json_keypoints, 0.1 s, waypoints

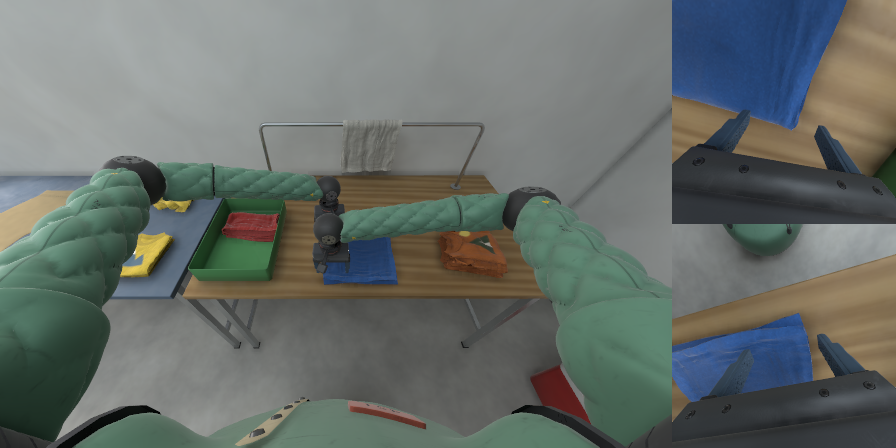R 571 12 53, 0 -4 -100, 3 100 -4, 90. L 755 20 51, -1 -4 -100, -5 100 -4, 90. Base. Head 0 46. Camera 147 1 730, 69 0 -73, 0 -100 0
{"right": {"points": [571.2, 17.1, 172.6, 569.1, -42.4, 54.8, 572.2, 67.1, 50.5]}, "left": {"points": [755.3, 24.7, 170.9, 752.0, 75.3, 48.9, 757.4, -34.9, 53.1]}, "base": [0.0, 0.0, 0.000], "head": [0.000, 0.803]}

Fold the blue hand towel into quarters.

{"right": {"points": [571.1, 32.2, 168.5, 571.0, -28.9, 51.3, 570.3, 81.5, 46.0]}, "left": {"points": [755.0, 25.4, 167.9, 754.4, 74.9, 45.4, 755.9, -35.3, 50.6]}, "head": [0.002, 0.794]}
